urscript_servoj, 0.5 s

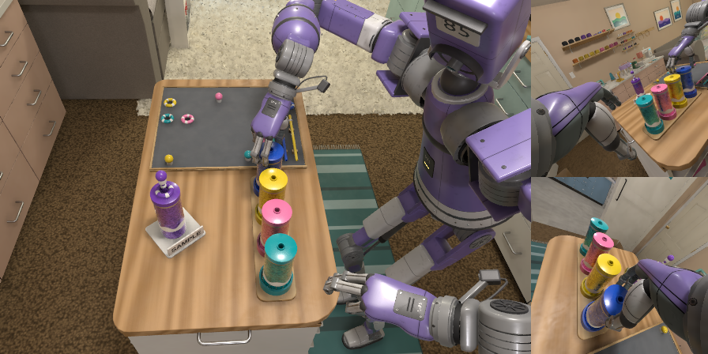R joints 119 59 -90 130 77 -59 32, 424 -95 155, 0 0 -100, 71 70 0, 61, tips 15 8 124, 24 84 125, 5 84 125, -10 43 56. L joints 85 113 -62 124 143 -36 -40, 381 322 224, 21 -36 -91, -80 47 -38, 85, tips 15 4 124, 24 -97 125, 7 -97 125, -10 -40 66. Torso joints 455. Base. Camera 622 542 849, -18 -62 -76, -97 23 5
servoj([2.0693, 1.0251, -1.5725, 2.2768, 1.3353, -1.0295, 0.5588]) # right
rq_move(93) # right
set_thumb([0.015, 0.008, 0.124]) # right
set_index([0.024, 0.084, 0.125]) # right
set_middle([0.005, 0.084, 0.125]) # right
set_ring([-0.010, 0.043, 0.056]) # right
servoj([1.4792, 1.9683, -1.0901, 2.1590, 2.4946, -0.6345, -0.6911]) # left
rq_move(28) # left
set_thumb([0.015, 0.004, 0.124]) # left
set_index([0.024, -0.097, 0.125]) # left
set_middle([0.007, -0.097, 0.125]) # left
set_ring([-0.010, -0.040, 0.066]) # left
set_torso([0.455])
set_base([0.000, 0.000, 0.0000])

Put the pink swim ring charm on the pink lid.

servoj([2.1103, 1.0191, -1.5372, 2.2669, 1.4033, -1.0692, 0.5455]) # right
rq_move(21) # right
set_thumb([0.015, -0.004, 0.124]) # right
set_index([0.024, 0.098, 0.125]) # right
set_middle([0.006, 0.099, 0.125]) # right
set_ring([-0.010, 0.040, 0.064]) # right
servoj([1.4797, 1.9685, -1.0915, 2.1588, 2.4953, -0.6346, -0.6923]) # left
set_base([0.000, 0.000, -0.0001])
